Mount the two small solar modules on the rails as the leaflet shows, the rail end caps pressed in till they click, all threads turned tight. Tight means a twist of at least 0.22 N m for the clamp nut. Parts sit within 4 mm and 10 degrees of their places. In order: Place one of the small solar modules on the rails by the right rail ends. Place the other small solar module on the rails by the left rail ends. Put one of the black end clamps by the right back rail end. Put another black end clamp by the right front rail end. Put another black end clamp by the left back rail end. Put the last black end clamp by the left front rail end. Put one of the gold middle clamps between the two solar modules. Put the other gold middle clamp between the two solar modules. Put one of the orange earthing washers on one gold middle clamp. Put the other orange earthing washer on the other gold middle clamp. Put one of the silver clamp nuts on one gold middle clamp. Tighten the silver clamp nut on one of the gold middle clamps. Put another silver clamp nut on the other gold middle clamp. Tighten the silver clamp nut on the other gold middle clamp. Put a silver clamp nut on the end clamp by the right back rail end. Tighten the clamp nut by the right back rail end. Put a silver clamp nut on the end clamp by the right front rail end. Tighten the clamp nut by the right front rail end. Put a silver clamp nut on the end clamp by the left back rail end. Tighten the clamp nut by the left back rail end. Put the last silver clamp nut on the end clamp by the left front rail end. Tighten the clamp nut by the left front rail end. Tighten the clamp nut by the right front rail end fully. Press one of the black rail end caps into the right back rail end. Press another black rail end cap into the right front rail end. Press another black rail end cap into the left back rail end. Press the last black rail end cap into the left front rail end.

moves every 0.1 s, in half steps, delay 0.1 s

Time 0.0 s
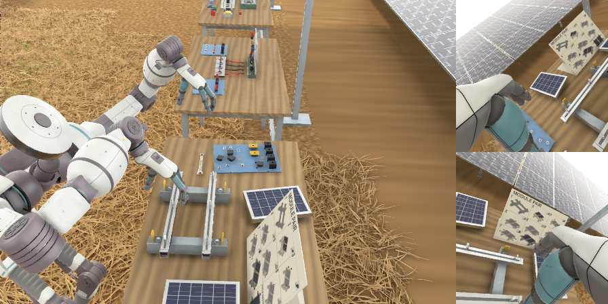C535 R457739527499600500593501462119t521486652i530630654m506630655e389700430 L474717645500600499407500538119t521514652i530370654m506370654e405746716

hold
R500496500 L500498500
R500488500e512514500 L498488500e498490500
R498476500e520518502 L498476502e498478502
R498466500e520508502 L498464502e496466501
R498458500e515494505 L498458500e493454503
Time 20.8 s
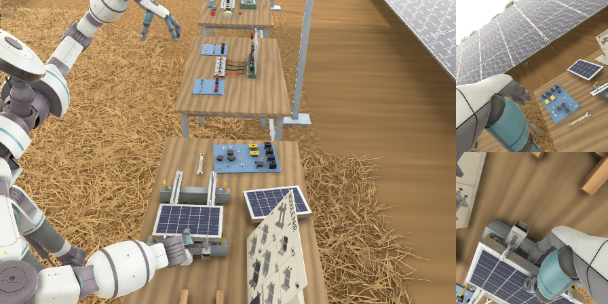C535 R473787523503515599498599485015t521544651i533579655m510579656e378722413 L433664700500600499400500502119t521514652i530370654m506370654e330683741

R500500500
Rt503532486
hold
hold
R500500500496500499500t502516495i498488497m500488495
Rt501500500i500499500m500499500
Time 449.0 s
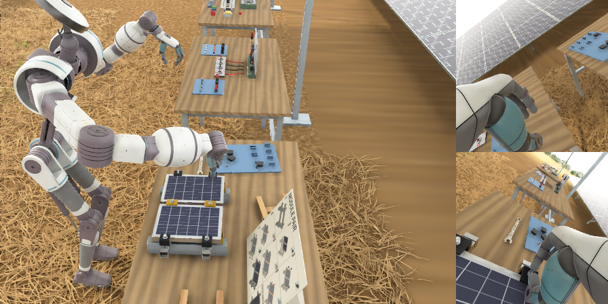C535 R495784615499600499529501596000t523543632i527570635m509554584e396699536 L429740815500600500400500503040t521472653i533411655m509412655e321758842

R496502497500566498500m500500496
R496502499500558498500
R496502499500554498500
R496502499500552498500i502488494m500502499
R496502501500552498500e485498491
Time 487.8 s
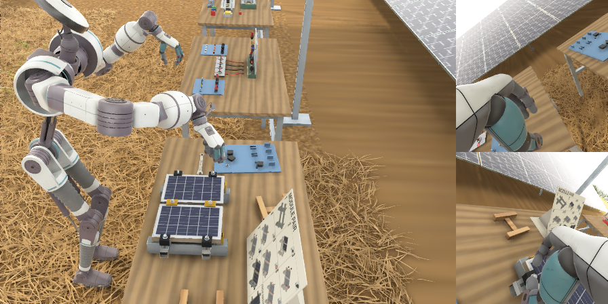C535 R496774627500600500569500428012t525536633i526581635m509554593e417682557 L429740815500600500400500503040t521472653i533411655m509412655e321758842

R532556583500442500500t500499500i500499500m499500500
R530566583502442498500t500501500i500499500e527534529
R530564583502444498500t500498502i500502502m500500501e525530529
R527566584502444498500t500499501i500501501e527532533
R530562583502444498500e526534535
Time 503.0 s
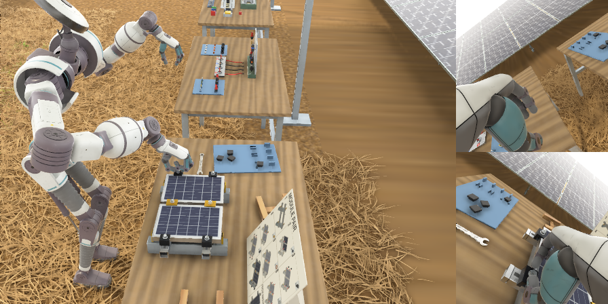C535 R457784615499600499599501511006t524540633i527577635m509554591e367694520 L429740815500600500400500503040t521472653i533411655m509412655e321758842

R502500498502434500500e470488488
R502502500502436500500
R502500500502440500500
R502500500502446500500
R502500500502446502500
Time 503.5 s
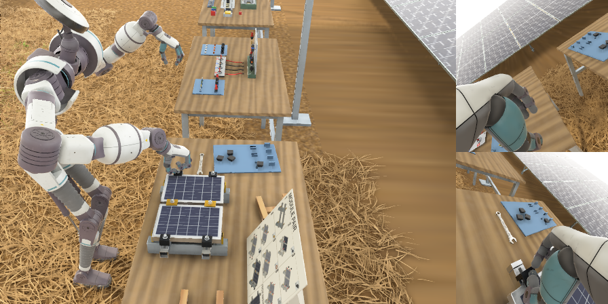C535 R457784615500600499577500564006t524540633i527577635m509554592e364691519 L429740815500600500400500503040t521472653i533411655m509412655e321758842

R502500502502446502500
R502500502500444502500e519520506
R500500502500442502500e521536506
R500502502502442502500
R500500502502434500500
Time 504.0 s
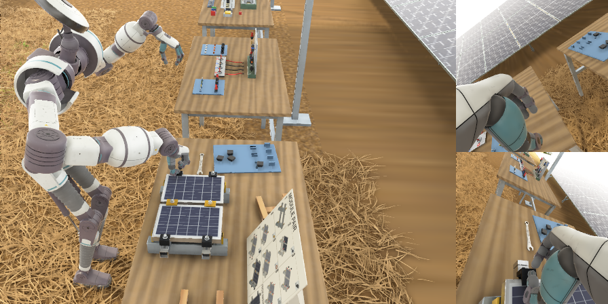C535 R457784615500600499537501593006t524540633i527577635m509554592e369695521 L429740815500600500400500503040t521472653i533411655m509412655e321758842

R502498502500420500500
R499502504498408502500e579508537
R499502504498398502500
R500500502498392502500e598500556
R500500502497390504500
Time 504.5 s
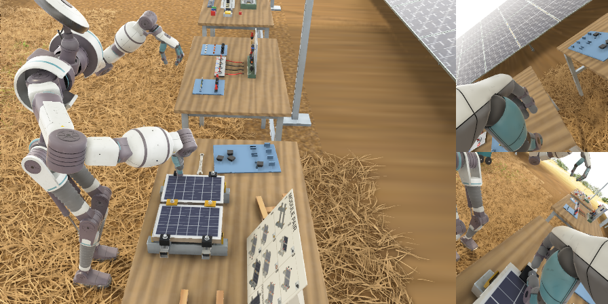C535 R457784616501600501461500592006t524540633i527577635m509554592e388698530 L429740815500600500400500503040t521472653i533411655m509412655e321758842

R498500502496390501500e596494566
R496506501496390501500
R498504500496398501500t500503500i500497500e573490560
R500502500494422501500t500505500i500495500
R500500498494456501500i500495500
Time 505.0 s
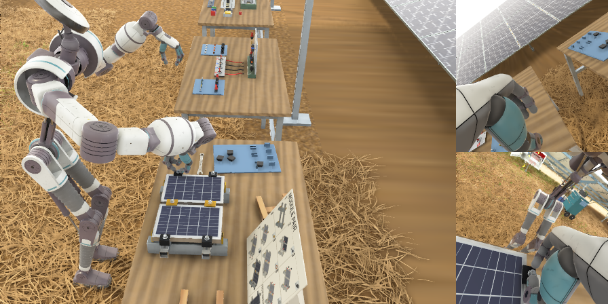C535 R456784616500600502402500522003t524541634i527575636m509554592e407696544 L430740815500600500400500503040t521472653i533411655m509412655e321757842

R498502498496496501500t501498500i501495500
R500502498498534500500t501502498i501497498
R500502498498572500500t501507496i501494496m500500497e463502467
R503502496500596500500t502512494i502490494m500499496
R503500496500608500500t502512495m500500496e424504439
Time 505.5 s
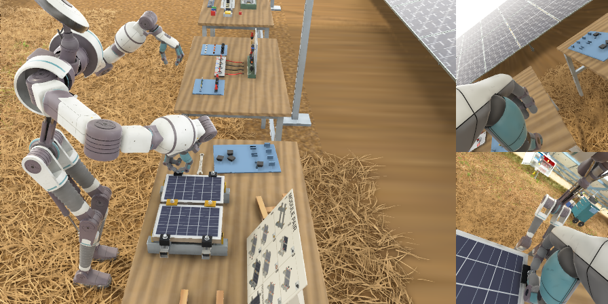C535 R456784617500600499410500544000t523543632i527572635m509554591e401697539 L429740815500600500400500503040t521472653i533411655m509412655e321758842

R501502496502610498500t502512495i502489495m500500496
R501502496502610498500t502512495m500500496e405498438
R499502494502608498500m500500496
R499502496502602498500m500500496
R497502495502596498500e414492458
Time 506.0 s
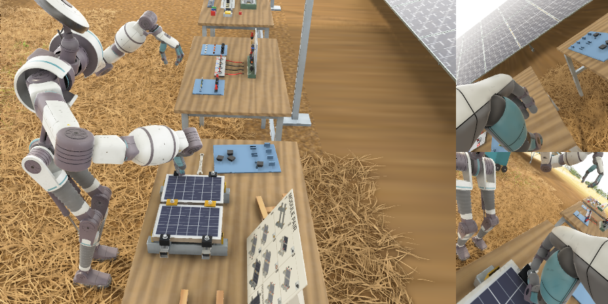C535 R458784616500600499485501599000t524544633i527571635m509554584e379697525 L429740815500600500400500503040t521472653i533411655m509412655e321758842

R496502497502584498500m500500496
R496504497502570498500
R496504499502562498500
R496504499500560498500i502489494m500502499
R496504499500560498500
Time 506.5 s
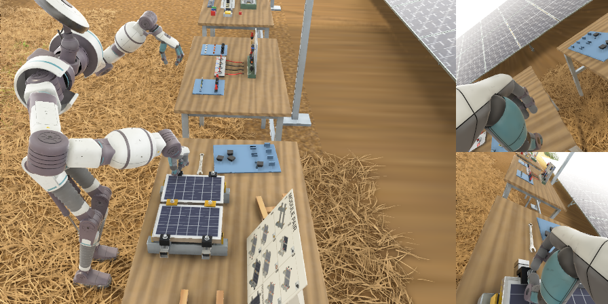C535 R458784615499600500550501587000t524544633i527571635m509554580e366695520 L429740815500600500400500503040t521472653i533411655m509412655e321758842

R496504499500560498500
R496504501500558500500
R496504501500558500500
R496504501500562498500
R496504501500564498500
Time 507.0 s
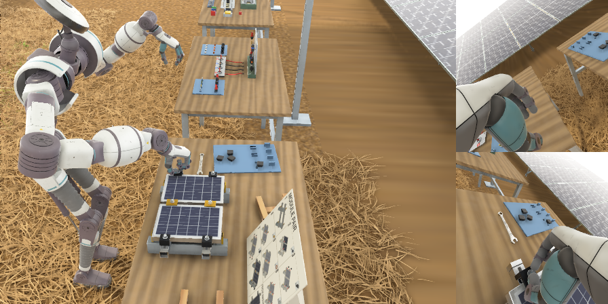C535 R457784615499600500584501555000t524544633i527571635m509556579e362697519 L429740815500600500400500503040t521472653i533411655m509412655e321758842

R498504502500566498500e523508508
R497502504500574498500
R497502504500582498500
R497504504500592500500e583510533
R497504506500602500500
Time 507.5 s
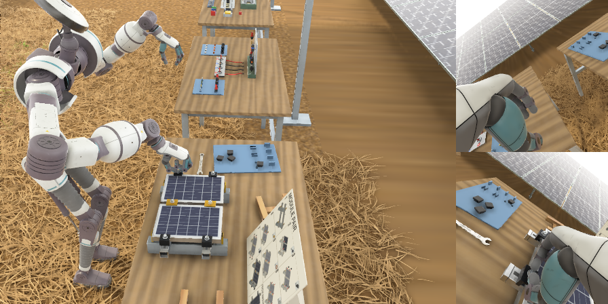C535 R456784614500600501599501486000t524544633i527571635m509556579e373700523 L429740815500600500400500503040t521472653i533411655m509412655e321758842

R499502506498608500500e621514562
R499502506498608502500
R499502506498610502500e612524575
R501502506498610502500e599526573
R501502506498594502500e580506563
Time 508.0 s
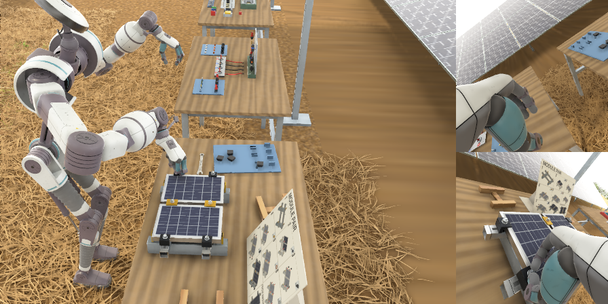C535 R455784615500600502553502415000t524544633i527571635m509556579e395704535 L429740815500600500400500503040t521472653i533411655m509412655e321757842

R503502505498568502500e557486547
R503502505498540502500e537480531
R504502503
R504502501498504500500
hold
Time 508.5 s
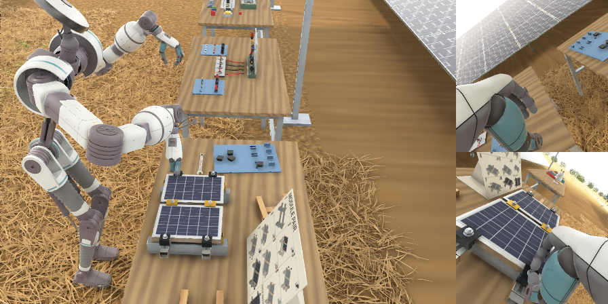C535 R455784615500600501503501400000t524544633i527571636m509556579e407703544 L429740815500600500400500503040t521472653i533411655m509412655e321758842

hold
R504500501500490500500t501506498i501494497e502482502
R504498501500474500500t500499500i500499500e497460495
R506498499500442500500i500501500
R506498499500410500500e447464454
